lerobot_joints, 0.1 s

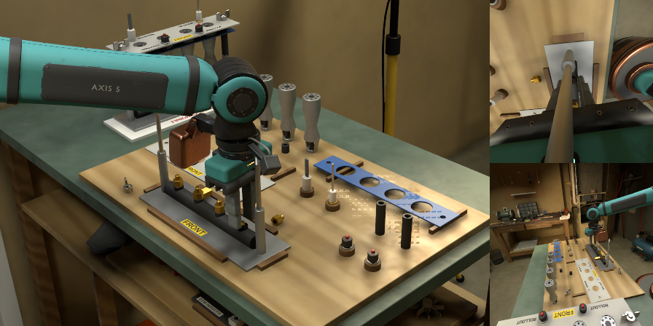R joints 12 2 102 0 76 -124, 658 -130 920, 0 0 -100, -93 -37 0, 24. Camera 218 -1101 1608, 37 79 -48, 89 -44 -5
{"j1.pos": 12.4, "j2.pos": 2.0, "j3.pos": 101.8, "j4.pos": 0.2, "j5.pos": 76.2, "j6.pos": -124.0, "grip.pos": 22}

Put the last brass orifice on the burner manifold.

{"j1.pos": 12.3, "j2.pos": 2.0, "j3.pos": 101.8, "j4.pos": 0.1, "j5.pos": 76.3, "j6.pos": -155.5, "grip.pos": 22}
